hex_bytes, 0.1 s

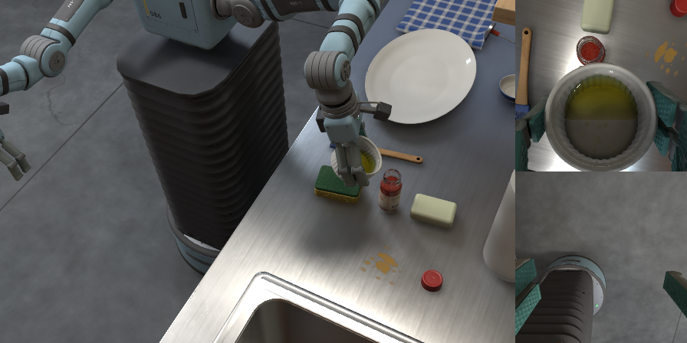R -707 1011 894, 0 100 0, -87 0 49, 120. L 111 877 727, 26 96 -6, -25 1 -97, 87. Camera 1027, -8 77 63, 100 10 0

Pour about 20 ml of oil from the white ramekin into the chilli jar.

8008008008008008000007A98337DB7CD8878785F3
